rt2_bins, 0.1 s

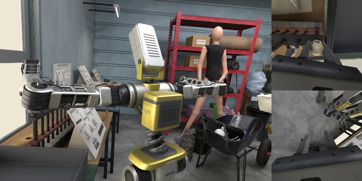R 234 -435 219, -3 32 -95, -55 78 28, 45. L 279 513 275, 0 0 -100, -67 74 -1, 36. Base. Camera -650 554 541, 82 -55 -17, -55 -83 7

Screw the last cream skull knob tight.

0 128 128 128 128 128 128 150 128 128 128 128 128 128 195 128 128 128
